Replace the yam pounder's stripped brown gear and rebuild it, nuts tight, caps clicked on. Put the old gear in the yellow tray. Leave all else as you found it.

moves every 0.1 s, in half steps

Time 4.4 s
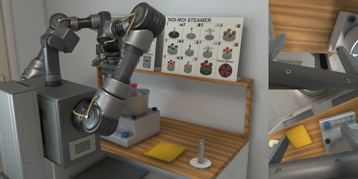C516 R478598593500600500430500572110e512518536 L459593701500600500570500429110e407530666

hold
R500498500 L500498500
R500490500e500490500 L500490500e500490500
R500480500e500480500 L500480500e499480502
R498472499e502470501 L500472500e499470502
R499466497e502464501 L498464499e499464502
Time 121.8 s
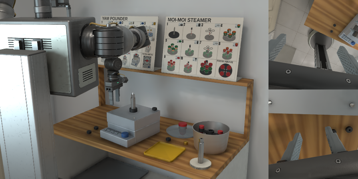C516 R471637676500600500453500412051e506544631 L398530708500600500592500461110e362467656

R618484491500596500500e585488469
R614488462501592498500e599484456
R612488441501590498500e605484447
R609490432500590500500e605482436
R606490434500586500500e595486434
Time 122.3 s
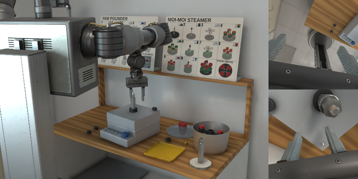C516 R505633667500600500401500489051e532540619 L398530708500600500592500461110e362467656

R594492443500578500500
R580494450500568500500
R557496465499548502500
R536498480499528502500
R514498491498512499500
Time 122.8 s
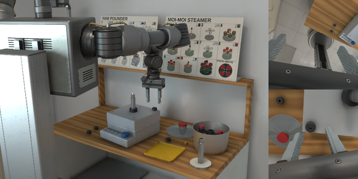C516 R524632656499600500409499541051e548540605 L398530708500600500592500461110e362467656

hold
R497500501
R499500502500500500500
R500502500
R501510498
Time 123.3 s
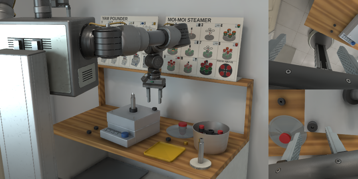C516 R525632656500600500410500543051e548540605 L398530708500600500592500461110e362467656

R501520498
R499532497
R498542499
R498536499
R499524497500500500460
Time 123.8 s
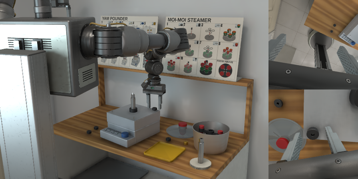C516 R524640655500600499410500543051e547546605 L398530708500600500592500461110e362467656

R500510500502500501460
R501504498500500500460
R501500498500500500460
R500500500500500500470
hold
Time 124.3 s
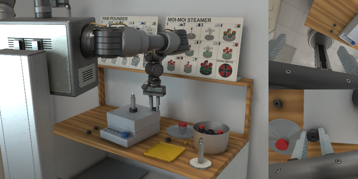C516 R525642655500600500410500543024e547547605 L398530708500600500592500461110e362467656

hold
hold
R499500502500454500500e495484507
R499500502500408500500
R499500502502390501500
R499500502502390501500e497474507
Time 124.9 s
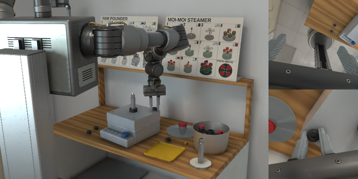C516 R525642655500600500402500480023e546543606 L398530708500600500592500461110e362467657

R497500501500390500500
R497500501500390500500
R497500501500390500500
R497500501500390500500e489476511
R497500501500390500500
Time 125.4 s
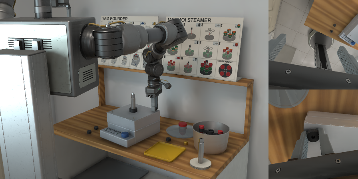C516 R525642655500600500467500405023e544537609 L398530708500600500592500461110e362467656

R497500501500390500500e496492505
R497500501500390500500e503506499
R497500501500392500500
R498500499500390500500e499498502
R498500499500388500500
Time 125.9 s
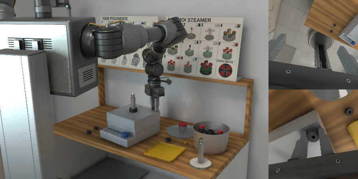C516 R525642655500600500557500418023e543535609 L398530708500600500592500461110e362467656

R498500499500390500500e503502499
R498500499500390500500e501504498
R498500499500390500500e500502500
R498500499500390500500e500502500
R498500499500390500500e502500501
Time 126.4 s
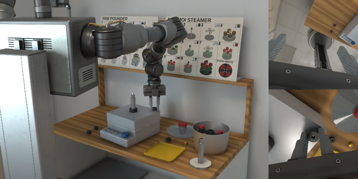C516 R525642655500600500599500517023e543535609 L398530708500600500592500461110e362467656

R498500499500390500500e500500500
R498500499500388500500e503504499
R498500499500390500500e502500501
R498500499500390500500e500502500
R500500500500390500500
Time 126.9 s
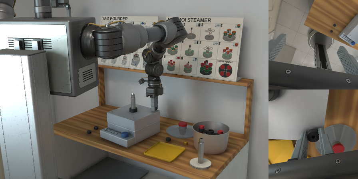C516 R525642655500600500535500594023e543535609 L398530708500600500592500461110e362467656

R500500500500390500500
R500500500500398500511
R500500500500436500500
hold
hold
